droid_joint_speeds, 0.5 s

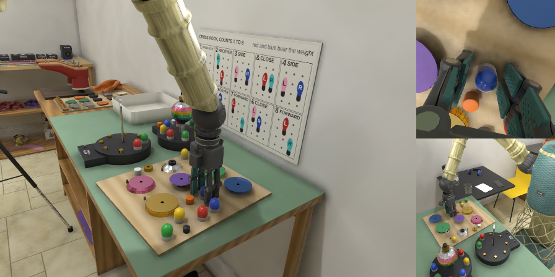R joints 141 25 0 107 -34 -35 12, 699 -397 853, 1 0 -100, -1 -100 0, 45. Torso joints 566. Camera 214 -872 1305, 66 64 -39, 71 -70 5

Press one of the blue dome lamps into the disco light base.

[0.00, 0.00, 0.00, 0.00, 0.00, 0.00, 0.00, 0.96, 0.000]
